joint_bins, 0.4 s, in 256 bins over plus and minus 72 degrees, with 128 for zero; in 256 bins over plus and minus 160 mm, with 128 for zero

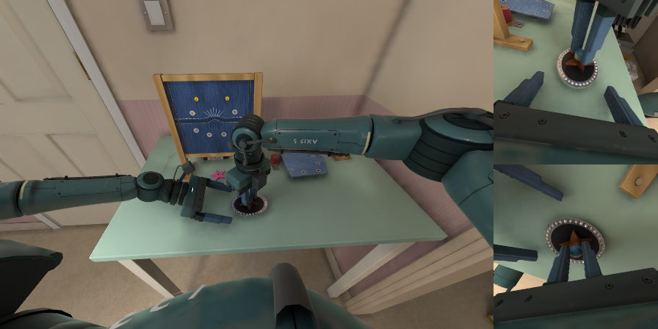R joints 95 3 -100 87 -85 82 -151, 410 68 41, 0 -1 -100, 82 -57 0, 21. L joints 63 71 -92 117 146 -24 92, 396 128 19, 22 -89 -40, -97 -24 0, 98. Torso joints 257. Base. Camera 112 16 432, 74 15 -66, 19 -98 0

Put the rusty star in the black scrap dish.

130 128 131 129 129 131 104 0 128 128 128 128 128 128 128 227 128 128 128 128
